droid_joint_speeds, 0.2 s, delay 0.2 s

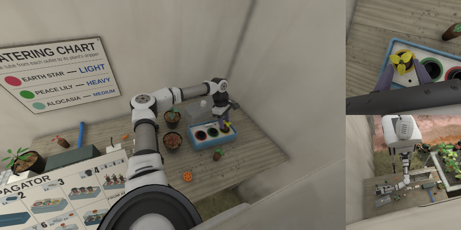R joints 3 85 93 84 71 78 71, 560 -452 900, -39 -18 -90, -42 91 0, 46. Torso joints 675. Base. Camera 244 -29 1465, 62 -24 -74, -36 -93 0

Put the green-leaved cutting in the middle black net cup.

[-0.12, 0.13, -0.11, 0.12, -0.09, 0.08, -0.13, 0.50, 0.000, 0.000, 0.000, 0.00]
